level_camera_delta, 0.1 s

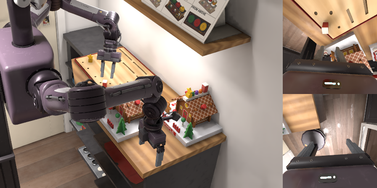R 88 977 977, 0 100 0, 48 0 -88, 110. L -108 1054 1572, -7 89 -45, 98 -2 -21, 38. Base. Camera 1169, 3 59 80, 100 -6 0

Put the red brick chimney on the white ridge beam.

R500500500 L493518533495491502500 B500500500
